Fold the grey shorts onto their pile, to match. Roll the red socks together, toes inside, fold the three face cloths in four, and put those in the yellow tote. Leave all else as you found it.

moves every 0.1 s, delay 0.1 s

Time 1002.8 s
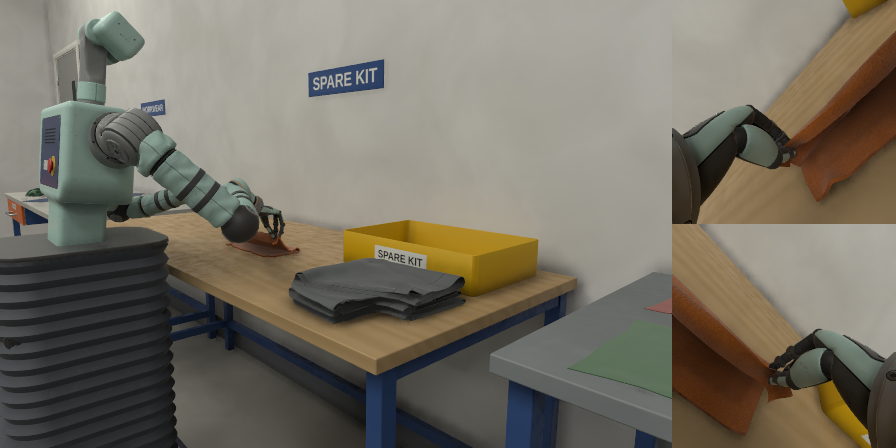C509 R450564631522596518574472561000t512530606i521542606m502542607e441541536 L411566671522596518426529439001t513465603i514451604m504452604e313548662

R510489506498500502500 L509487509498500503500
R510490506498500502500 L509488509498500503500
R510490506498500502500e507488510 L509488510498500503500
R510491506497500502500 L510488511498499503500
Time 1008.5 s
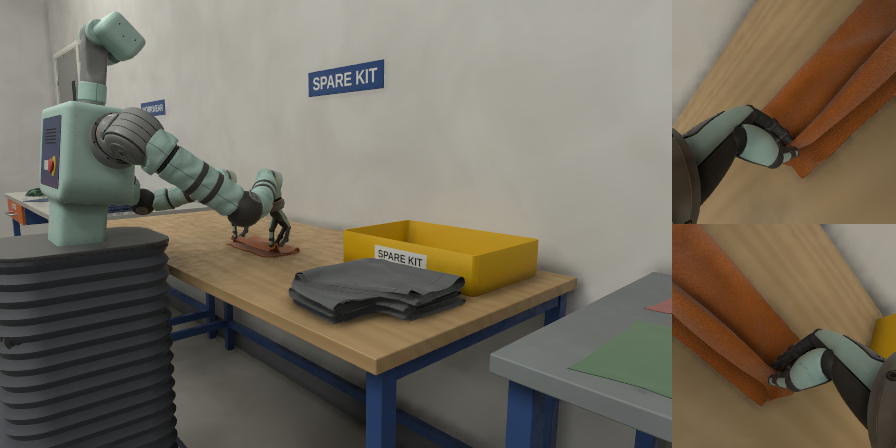C509 R449573629472593477572537559006t513529605i519547606m502548606e440534552 L411574671476595481427470439006t515468604i518450605m503449604e331542663

Rt500487499i498515498m501513499
R500498499501500499500i499507499 Lt500507500i500495500m500496500
R500498500t500498500i499501500m500503500 L500498499500500499500
R499497500501500499500 L500497499
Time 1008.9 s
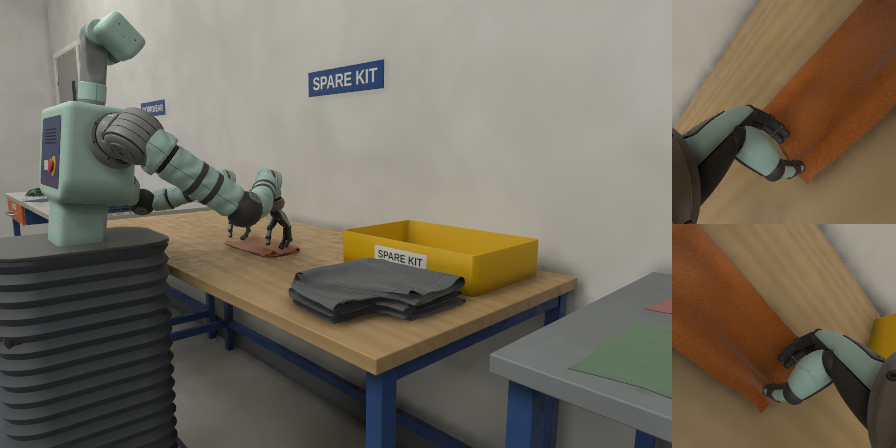C509 R449573629472593478572536559037t513515604i518564605m503564605e441534551 L411574671478596481426471439037t512486604i517436605m504436605e331543663

L499497500501500499500
hold
R500498499
hold
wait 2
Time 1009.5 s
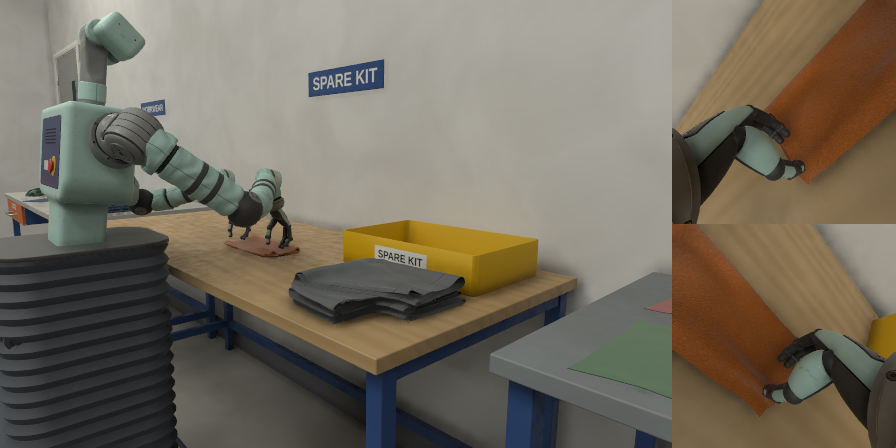C509 R449572629473594478572535560037t513514604i517564605m503564605e441534551 L411573671479596482426472439037t513486604i518436605m503436605e330543664

R500493497502499498500 L500493498501502499500t500506500i500494500m500494500
R500486495503498496500 L501486498502506497500t500508500i500492500m500492500
R501480492504497495500 L502480497503510496500
R503478490505497494500 L503478495503512495500
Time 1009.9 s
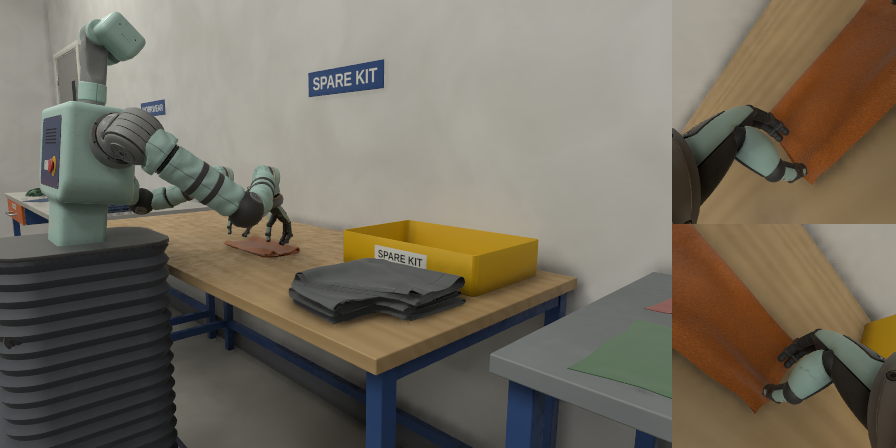C509 R450569628477595481572530562037t513514604i517564605m503564605e442534549 L411570671480597485422475443048t513491604i518430605m503430605e330542664

R504481489505497494500 L504481495503513495500
R504485488504497495500 L505486494502514496500
R505488487504497497500 L507490493501514497500
R505491486503497497500 L508491492500514497500
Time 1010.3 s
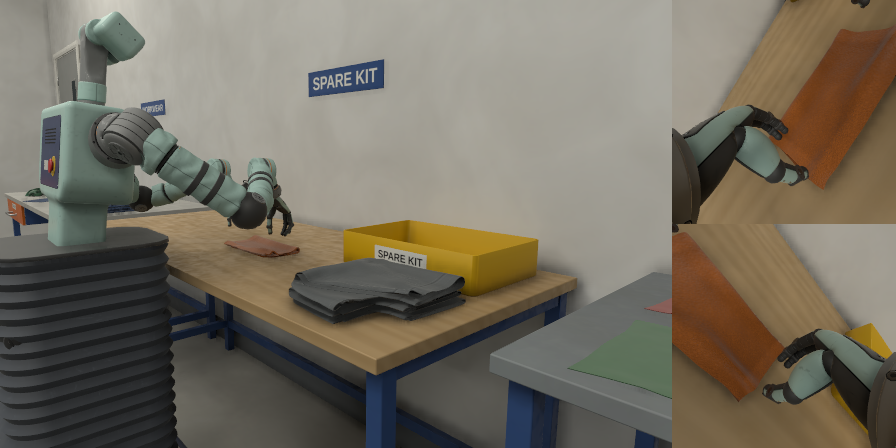C509 R452561624486598487571519567037t513514604i517564605m503564605e445534543 L413563669485599493410483460053t513493604i518428605m503428605e329540666

R506492485503497497500 L509492491500515498500
R507492484503497497500 L510493489500515498500
R507492484503497497500 L512493488500515498500
R507493483502497498500 L513493487500515498500
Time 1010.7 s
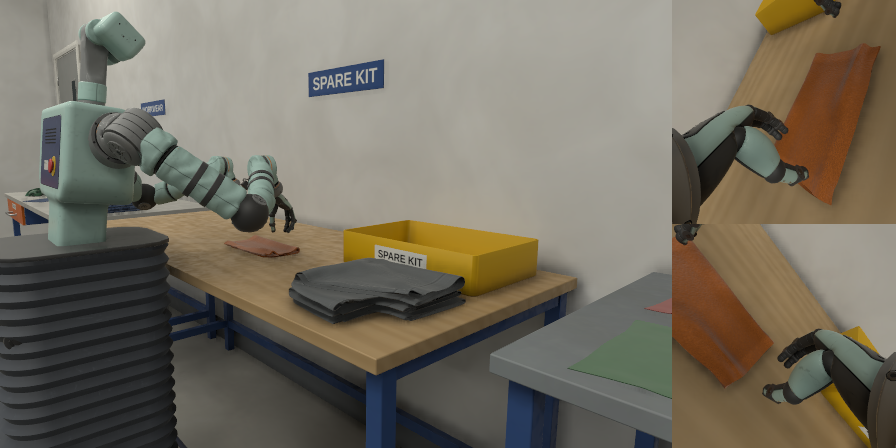C509 R455558618491599491569512571037t513514604i517564605m503564605e447534534 L418560665486599496403486481053t513493604i518428605m503428605e332539667

R508494483502497498500 L513495486500515498500
R508495483503497497500 L513495486500514498500
R507495483503497497500 L514495485500514498500
R506496483503497497500 L514496485500515498500
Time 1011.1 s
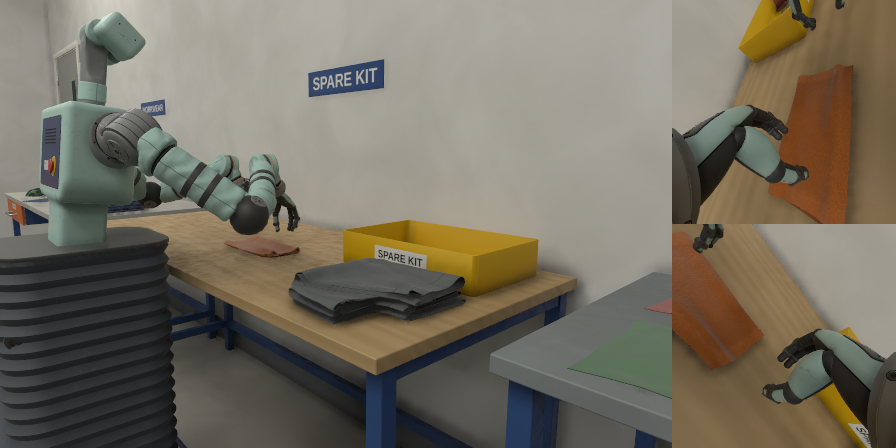C509 R459556611495600496566506575037t513514604i517564605m503564605e448534525 L425559659488599499401488503053t513493604i518428605m503428605e337537666

R506497484503497497500 L514497485500515498500
R507497484503497498500 L514498485500514498500
R506498485503496498500 L514499484500514498500
R506499486503496498500 L514499484500515499500
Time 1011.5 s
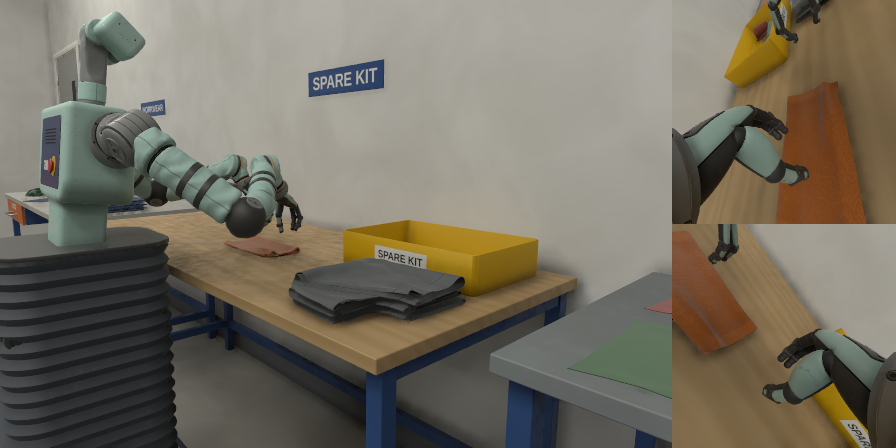C509 R463556604499600500562500578037t513514604i517564605m503564605e448534515 L431558653491600502404491525053t513493604i518428605m503428605e343535664

R506499486502496498500 L515501483500515500500
R506498486502496498500 L516503482501515500500
R505499487503496498500 L516504481500515500500
R505499487503496498500 L517506481500514500500
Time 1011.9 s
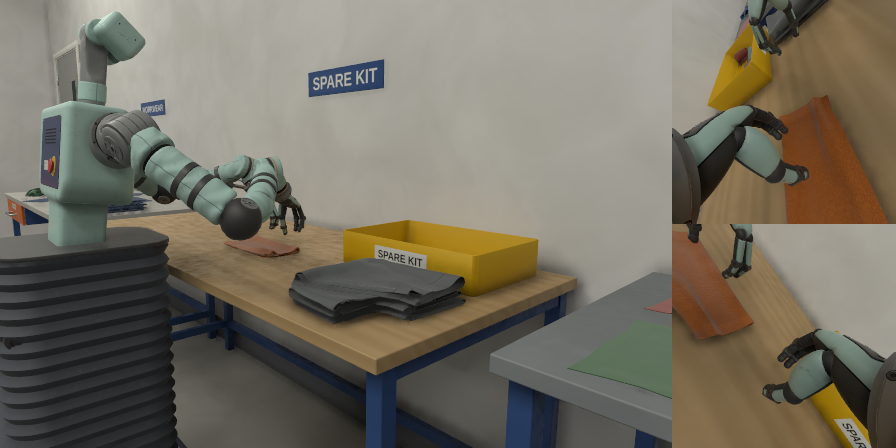C509 R466556598503600504557495582037t513514604i517564605m503564605e447534507 L439560645491600504412490547053t513493604i518428605m503428605e352533660

R504499487503496498500 L518507480500514500500
R504498487503496498500 L518508479500515500500
R505498487503496498500 L518509479501515499500
R504499487503496498500 L518510480501514499500
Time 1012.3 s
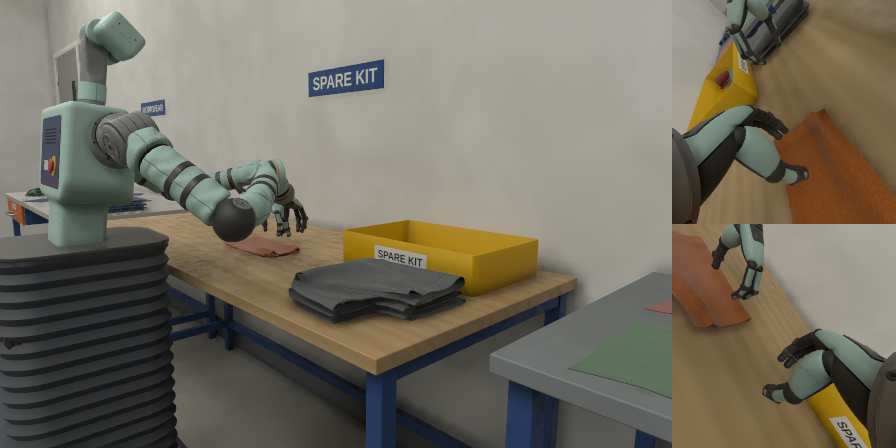C509 R468556592505599509552490585037t513514604i517564605m503564605e445533498 L447564637492599506425490566053t513493604i518428605m503428605e362529653

R503498490502496499500 L514508483500511500500
R502498494501497499500 L510505487500508500500
R501498497 L505502494500504499500
L500499499
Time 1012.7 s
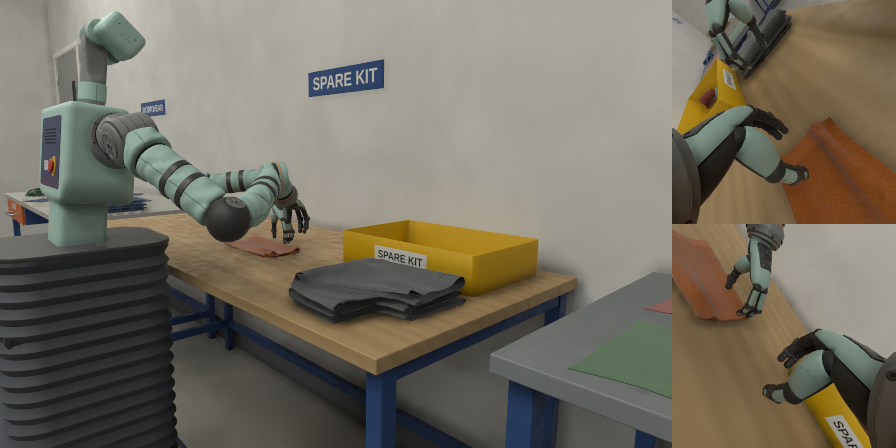C509 R470556588506599512547486587037t513514604i517564605m503564605e443532492 L454568630492599507436489576053t513493604i518428605m503428605e371524644

hold
hold
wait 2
R498499500
hold
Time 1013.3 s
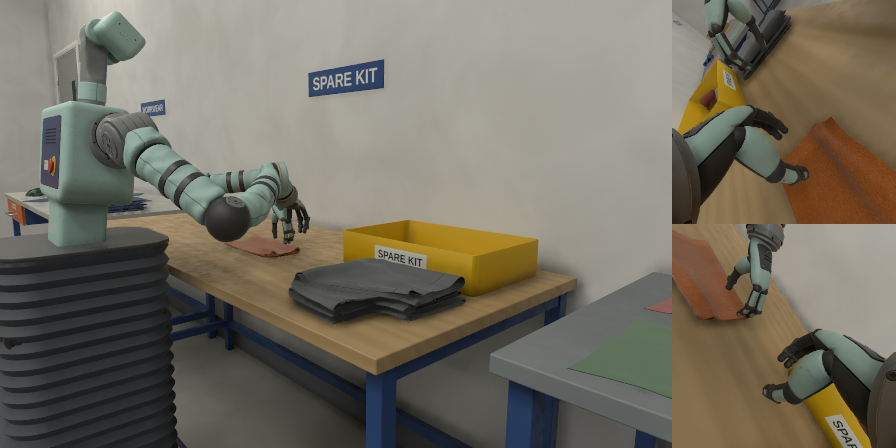C509 R470556588506599512547486587037t513514604i517564605m503564605e443532492 L454568630493599508436490576053t513493604i518428605m503428605e371523644

R498498501
hold
hold
hold
L498501500
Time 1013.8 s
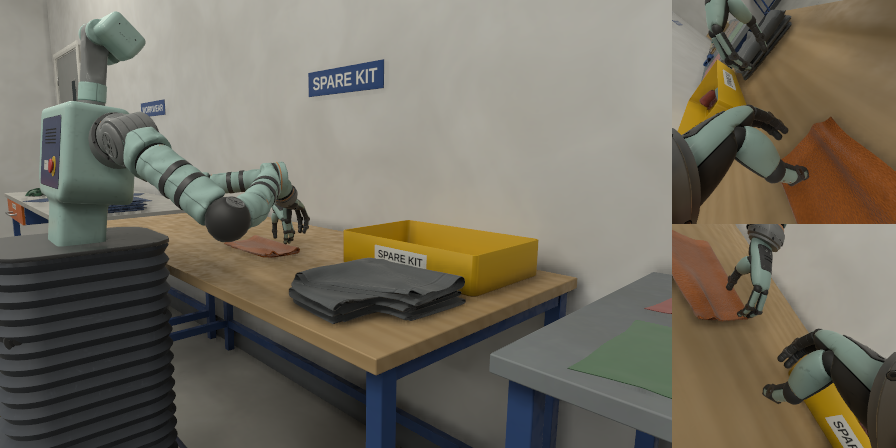C509 R470556589506599512547486587037t513514604i517564605m503564605e443532492 L454568630493599508436490576053t513493604i518428605m503428605e371524644

L497505500
L496509499
L497511499
L497510500
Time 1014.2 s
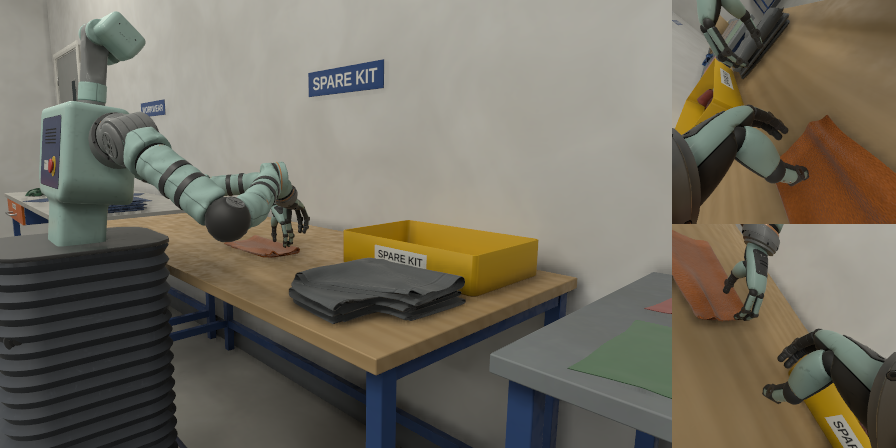C509 R470556589506599512547486587037t513514604i517564605m503564605e443532492 L453571630493599507436490576053t513493604i518428605m503428605e371525643

L497509500500500499500
L498507500
L498506500
L498505500
